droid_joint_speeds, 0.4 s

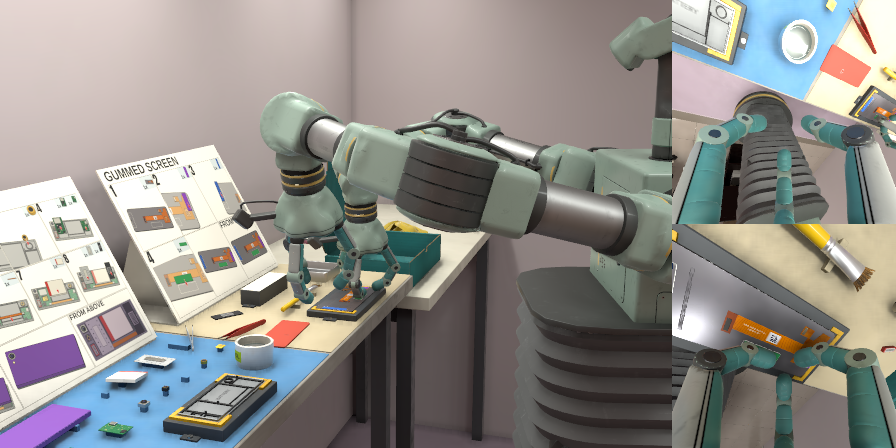R joints 107 45 -110 104 -118 108 -53, 483 -286 16, -4 -16 -99, -26 -95 17, 24, tips 0 -18 132, 18 10 133, -18 10 132. L joints 107 26 -93 81 -98 106 -29, 536 86 138, -7 -25 -97, 64 -76 14, 46, tips 0 31 147, 27 -15 147, -27 -15 146. Torso joints 251. Camera 416 1206 458, 8 -98 -20, -100 -8 -1

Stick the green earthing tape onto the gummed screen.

[-0.02, -0.09, 0.03, -0.03, 0.01, 0.00, 0.05, 0.82, 0.000, -0.003, 0.001, 0.000, 0.000, 0.000, 0.000, 0.000, 0.000, 0.00, 0.00, 0.00, 0.00, 0.00, 0.00, 0.00, 0.68, 0.000, 0.000, 0.000, 0.000, 0.000, 0.000, 0.000, 0.000, 0.000, 0.000]
